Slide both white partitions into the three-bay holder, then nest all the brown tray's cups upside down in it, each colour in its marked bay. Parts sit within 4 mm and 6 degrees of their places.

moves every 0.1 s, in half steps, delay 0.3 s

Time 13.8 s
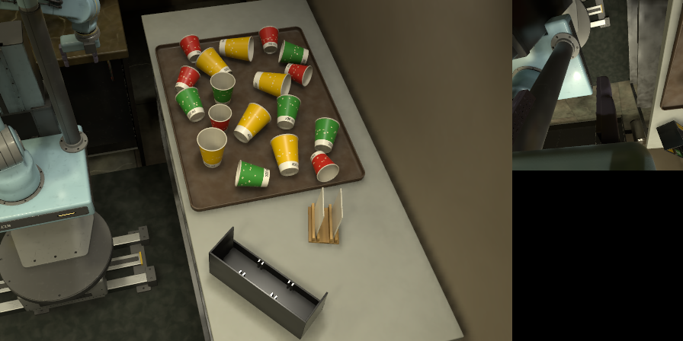C555 R397815567501600500597500526072e318751547

hold
R493484511504498502500
R480458528510496505500
R471436540517494507500
R465426547519494507500
R459422547521492508500
R455420545521492508500
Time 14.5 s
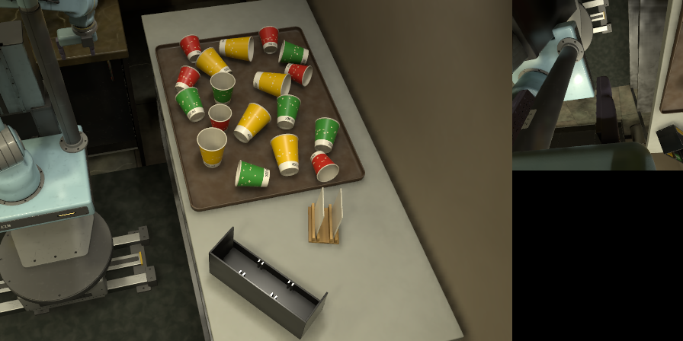C555 R393807572498600507596500529072e317749542

R453424540521492508500
R445426538519492509500
R436428535521492508500
R430432529521494508500
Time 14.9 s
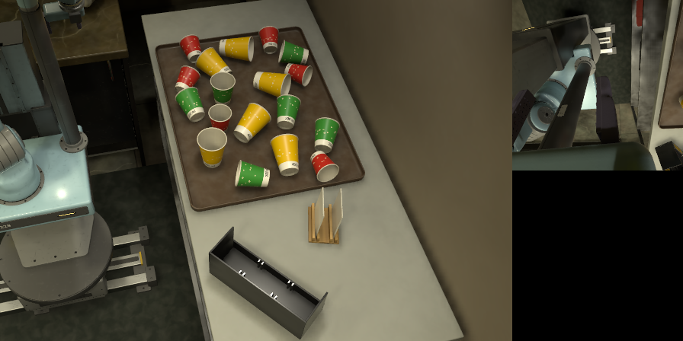C555 R384790581491597521594501534072e316746534

R421440522521494508500
R415448516519492509500
R411458513519492509500
R408466509521492508500
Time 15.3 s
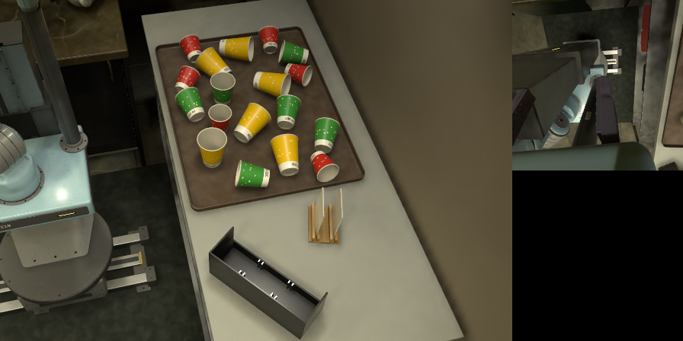C555 R369775588484592535592501539072e309746528

R412474503521492508500
R423480496517494507500
R450488496510496505500
R478496498
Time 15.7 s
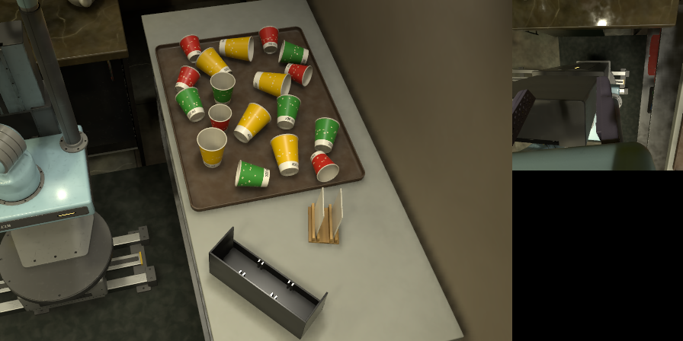C555 R349767590476585547590500544072e296749523

hold
R502500500
hold
R487502485
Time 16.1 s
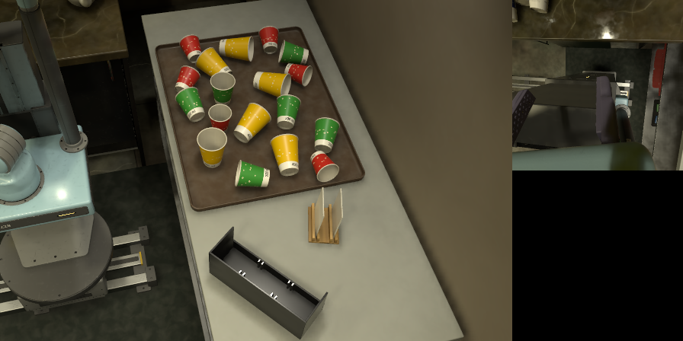C555 R343765589474582551589500546072e291751521

R463502461
R455504433496500498500
R465508412492500495500
R489512403490500495500
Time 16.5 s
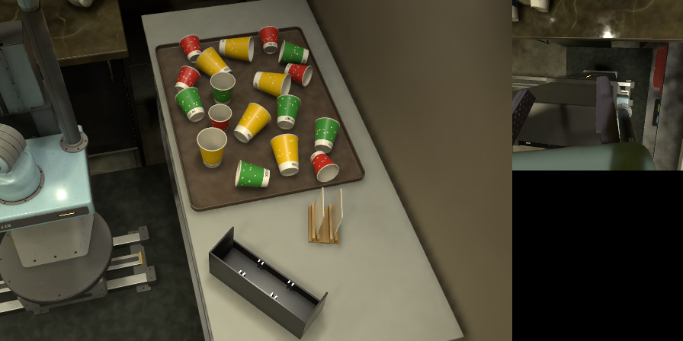C555 R339765585473582551589500546072e288752518

R508514397488500495500
R527514398485500493500
R537514399483500491500
R541514403481502491500
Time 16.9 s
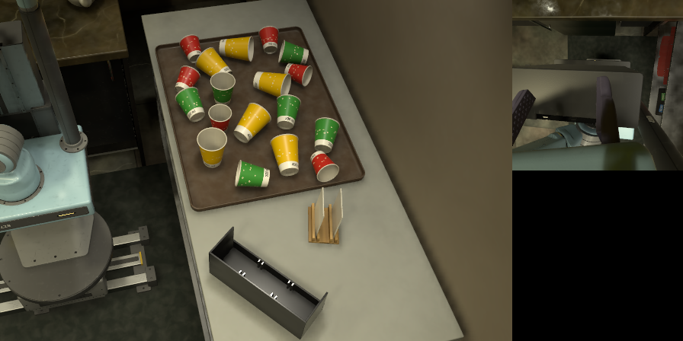C555 R335768565477586545589500546072e282754504

R547514402481502491500
R549514404481500491500
R551514406481500491500
R555514406481502491500e523492464
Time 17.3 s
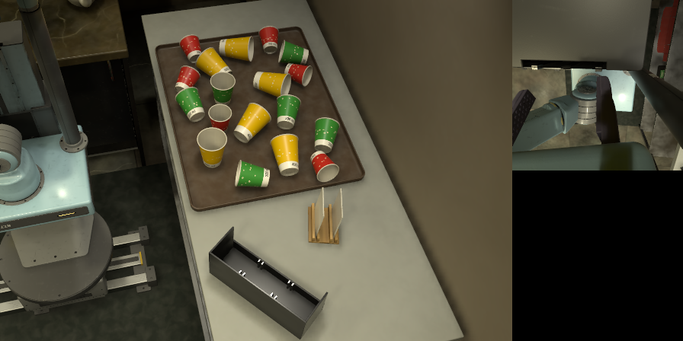C555 R344771543482592535589500545072e284753493

R557514408481502491500e524492470
R561514407481502491500e523492480
R562514411483502491500e521492490
R562516413483500491500e524488496
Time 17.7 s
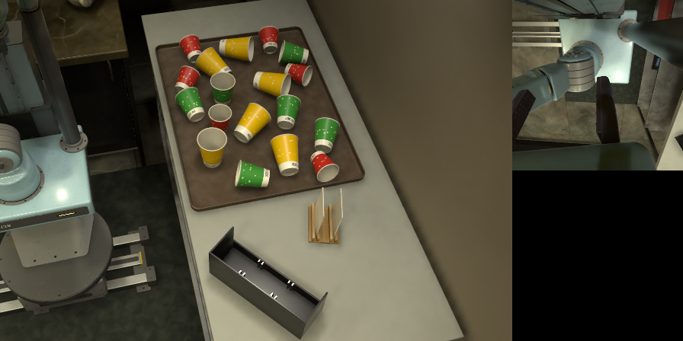C555 R355774523488597523589501545072e289752485

R566516415483500491500e528486502
R570516417483502491500e533484508
R570516421485502491500e539482511
R572518422487502493500e545480513
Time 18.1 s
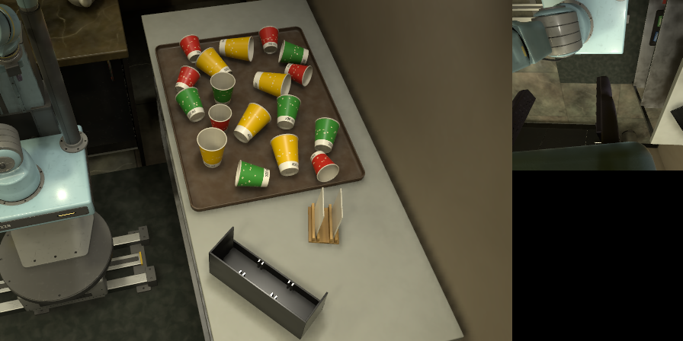C555 R368777504494599512590500544072e295749484

R579520424487500493500e555478516
R581522432490500495500e563478517
R581522436e574478521
R584524438e582478524
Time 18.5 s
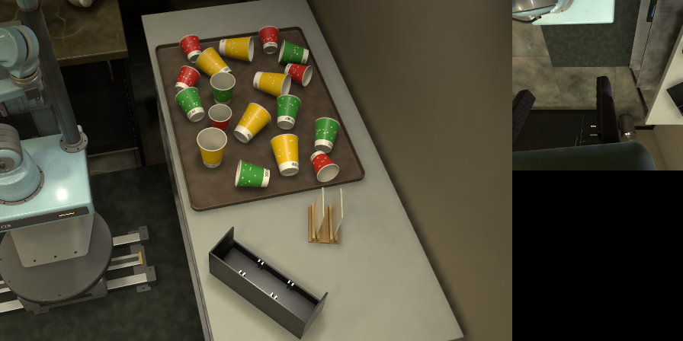C555 R384781487498600503590500544072e304745486

R584526440e590480527
R584526442
R586526440
R580524444
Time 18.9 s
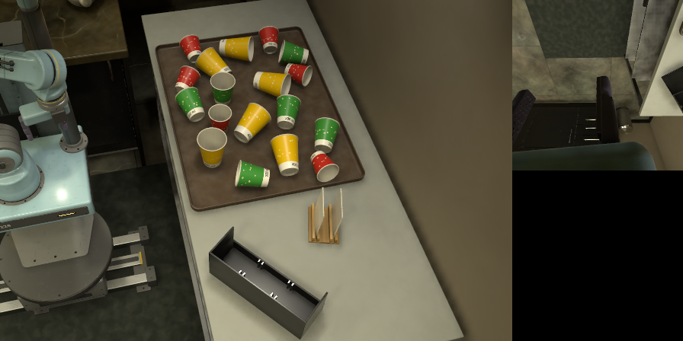C555 R401786474499600501590500544072e322741491

R569522453
R546516467
R521506484
hold
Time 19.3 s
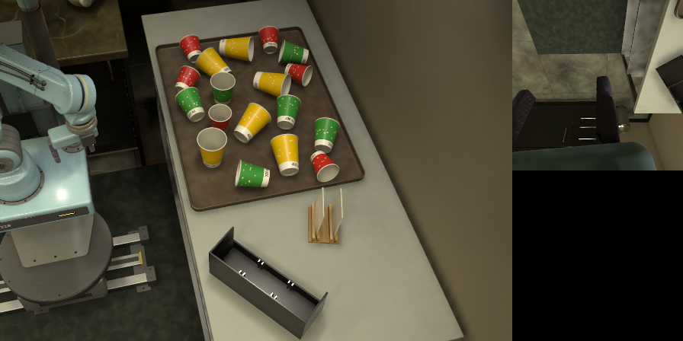C555 R417791463499600501590501544072e344740498

hold
hold
B500501503
B500502510
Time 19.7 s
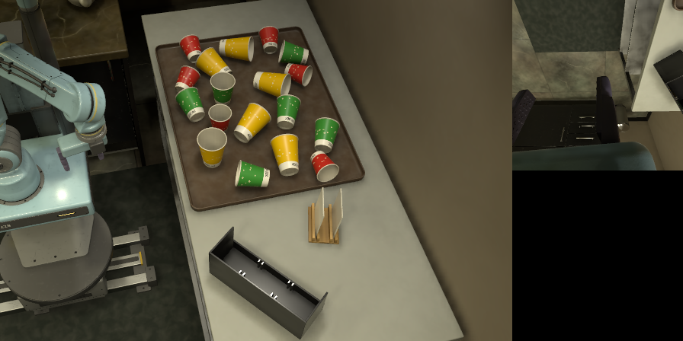C555 R420792461499600500590500544072e348740499

B500504519
B500507529
B500509538
B501511547
B502513554
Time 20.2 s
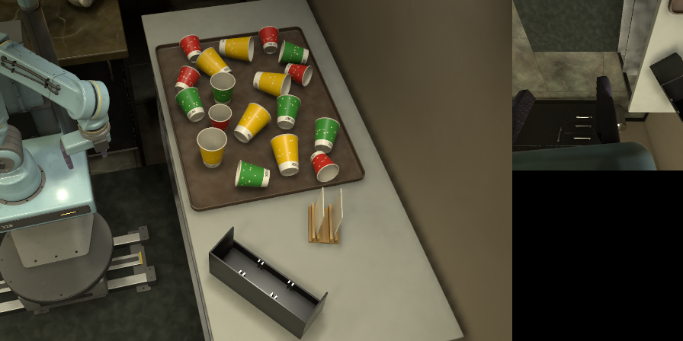C555 R423792464500600500588500547072e351740500

B502516562
B503517568
B504518573
B505519575
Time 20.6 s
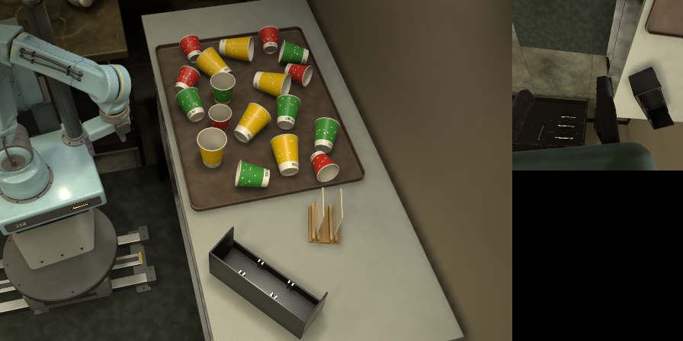C555 R435792479500600500580500559072e358740505

B507520578
B508520580
B509519581
B510518580
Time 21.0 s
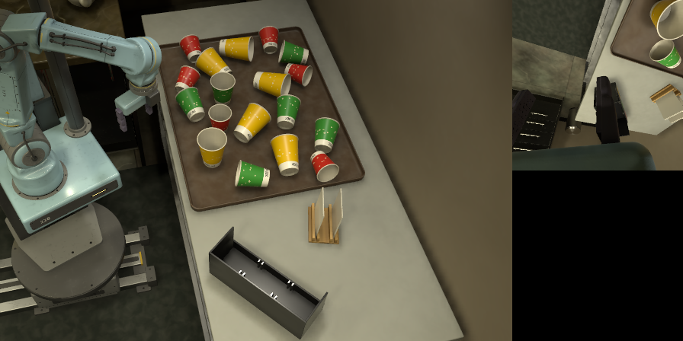C555 R449792505499600500565500576072e369740512

B511517577
B512515576
B512514571
B511512565
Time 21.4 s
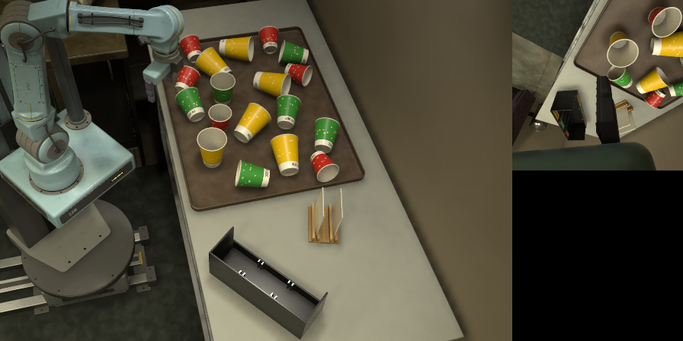C555 R459792532500600500545500589072e380740520

B510510560
B509508552
B508506544
B507505535
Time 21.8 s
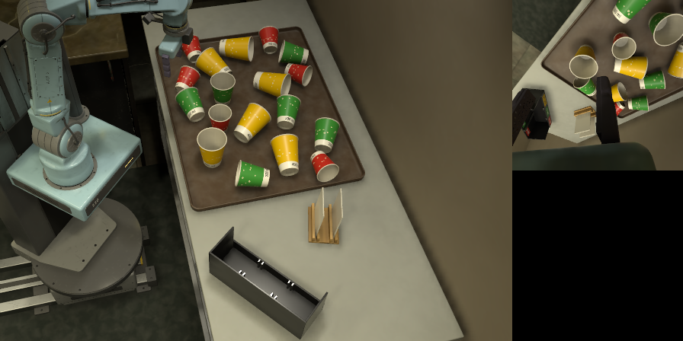C555 R462792556499600500525501597072e387740527

B505504525
B503502516
B502501507
hold
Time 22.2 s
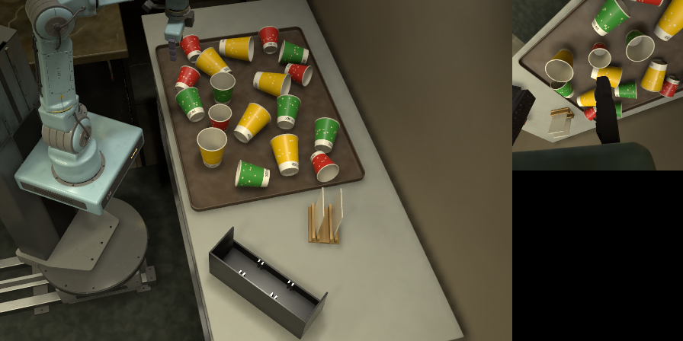C555 R461792569500600500513500599072e390740530

hold
hold
hold
hold
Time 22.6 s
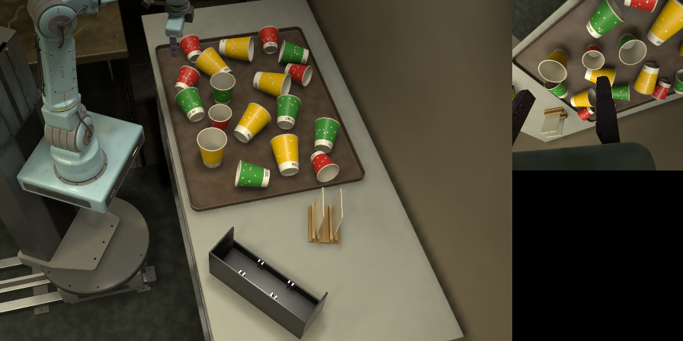C555 R461792572500600500511500599072e391740531

R500496500
R500484500e500484500
R500468500e500466500
R500456500e500456500
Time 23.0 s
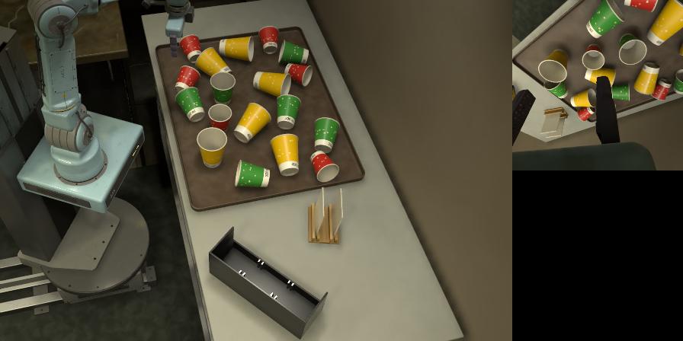C555 R461792571500600500511500599072e391740531

R500450500e500456500
R500448500e500456500
R500458500e500458500
R500472500e500460500
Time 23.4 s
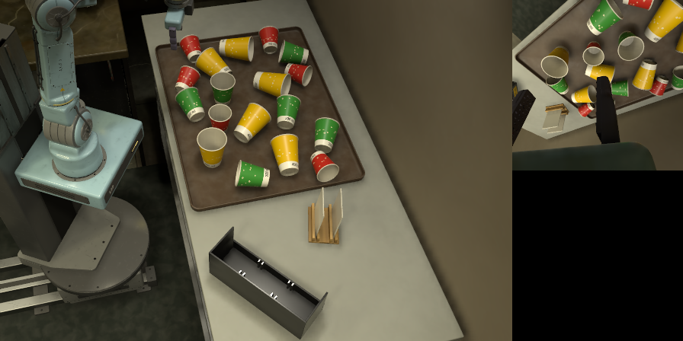C555 R461783571500600500511500599072e391732531

Re500478500
R500498500
hold
hold
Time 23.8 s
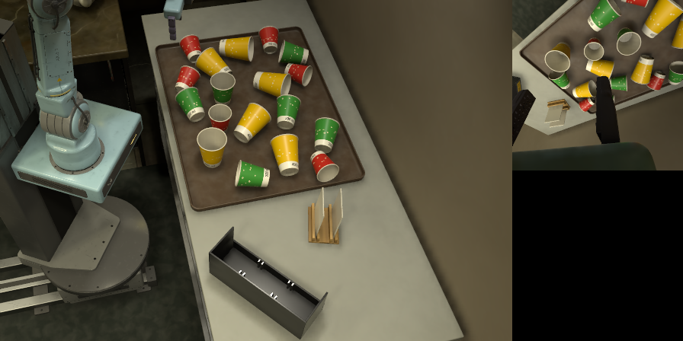C555 R461776571500600500511500599072e391724531

hold
R510512467500500500460
R523526430500502498460
R531534399498504496460
R534538389496506494462
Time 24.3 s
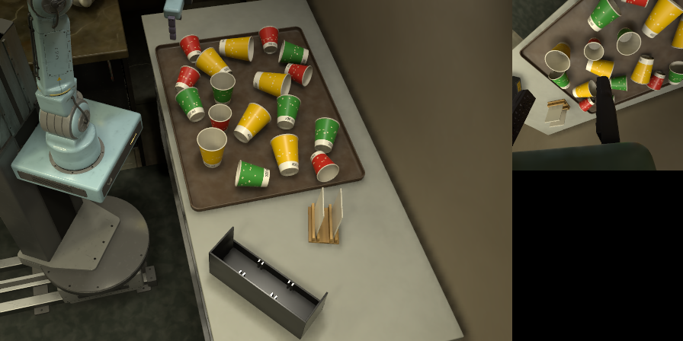C555 R461777571500600500511500599072e391724530

R537542383495510492500
R539542379493514490500
R537542381491514489500
R537542381491514489500
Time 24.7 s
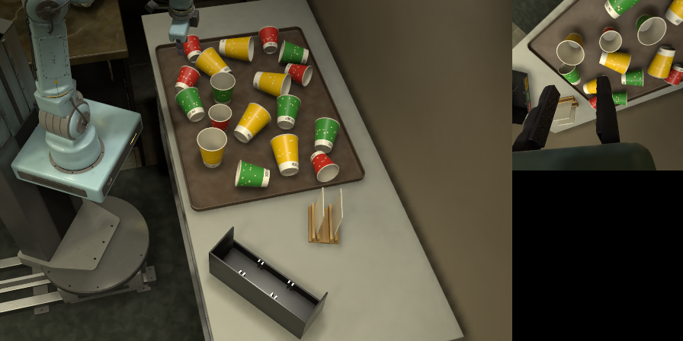C555 R468785549503600498514502599028e390724524

R539542381493514488500
R541542381493514488500
R539542381493514486500e549508542
R541542379493516486500e563514543
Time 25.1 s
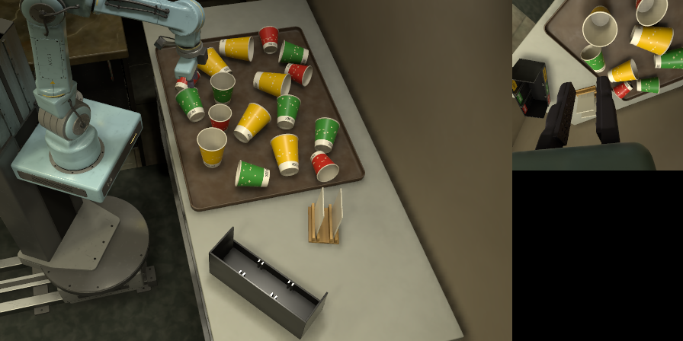C555 R476794522510599492525505597024e393724525

R539540383495514486500e574518529
R539542381495514486500
R539542379493514486500
R539542381495514486500
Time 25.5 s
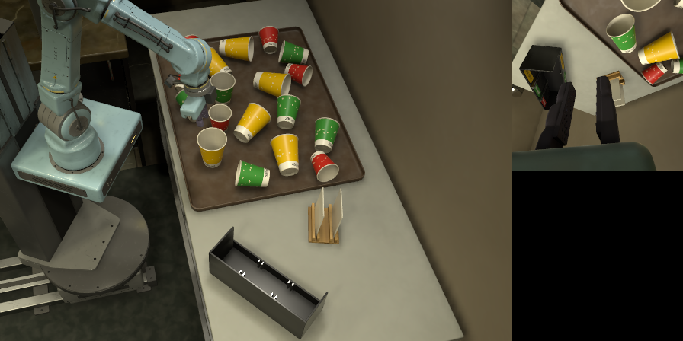C555 R484803497517598486535507593024e406727532

R541542381495514486500
R541542381495514486500
R541542383495514486500
R539542381497514486500
